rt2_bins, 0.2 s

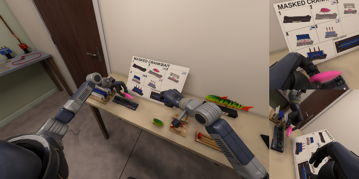R 530 -42 169, 46 20 -87, 54 71 45, 18, tips 15 30 124, 24 64 125, 6 63 125, -10 40 66, -21 39 59. L 592 223 101, -8 -47 -88, -97 23 -4, 12, tips 15 -32 124, 24 -60 126, 6 -59 125, -11 -43 56, -22 -42 51. Base. Camera 115 22 614, 71 19 -67, 26 -97 0

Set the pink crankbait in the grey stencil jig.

0 131 139 127 133 141 81 207 128 128 128 128 128 128 128 128 128 128 128 128 128 128 128 130 142 118 125 140 142 255 128 128 128 128 128 128 128 128 128 128 128 128 128 128 128 128 128 128
